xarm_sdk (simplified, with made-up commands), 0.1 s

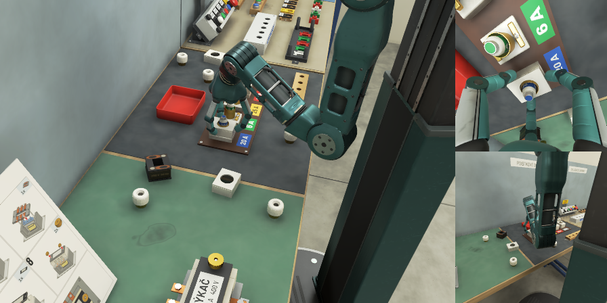R 281 -216 45, 0 0 -100, -19 98 0, 58, tips 0 -38 152, 32 18 152, -33 19 152. Base. Camera 423 771 749, -12 -77 -62, -99 10 8
arm.set_servo_cartesian([280.9, -215.9, 45.0, -179.7, 0.2, -168.8])
arm.set_gripper_position(336)
arm.move_thumb(0.0, -37.7, 152.4)
arm.move_index(31.5, 18.2, 151.8)
arm.move_middle(-33.2, 19.2, 152.2)
base.move(0.0, 0.0, 0.0)

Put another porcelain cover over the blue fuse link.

arm.set_servo_cartesian([280.9, -215.9, 49.9, -179.7, 0.2, -168.8])
arm.set_gripper_position(400)
arm.move_thumb(0.0, -45.7, 152.4)
arm.move_index(39.5, 22.2, 151.7)
arm.move_middle(-41.2, 23.2, 152.3)
